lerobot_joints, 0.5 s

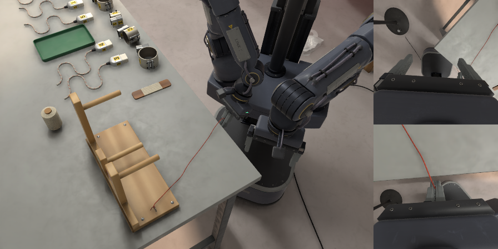R joints -32 28 10 137 -66 47 135, 310 -106 759, 31 -23 -92, -60 -80 0, 1. L joints -26 33 1 73 -18 83 31, 495 63 946, 0 0 -100, 0 -100 0, 110. Torso joints 363. Camera 1002 17 1708, -55 -21 -81, -37 93 1
{"right_j1.pos": -32.1, "right_j2.pos": 27.9, "right_j3.pos": 9.6, "right_j4.pos": 137.4, "right_j5.pos": -65.6, "right_j6.pos": 46.6, "right_j7.pos": 134.6, "right_grip.pos": 1, "left_j1.pos": -26.1, "left_j2.pos": 33.4, "left_j3.pos": 0.9, "left_j4.pos": 73.3, "left_j5.pos": -18.5, "left_j6.pos": 83.1, "left_j7.pos": 30.8, "left_grip.pos": 100, "t1.pos": 363.4}

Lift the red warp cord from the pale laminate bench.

{"right_j1.pos": -20.6, "right_j2.pos": 12.9, "right_j3.pos": 13.5, "right_j4.pos": 128.8, "right_j5.pos": -42.6, "right_j6.pos": 54.1, "right_j7.pos": 99.4, "right_grip.pos": 0, "left_j1.pos": -26.1, "left_j2.pos": 33.5, "left_j3.pos": 0.9, "left_j4.pos": 73.2, "left_j5.pos": -18.5, "left_j6.pos": 83.1, "left_j7.pos": 30.8, "left_grip.pos": 100, "t1.pos": 363.3}
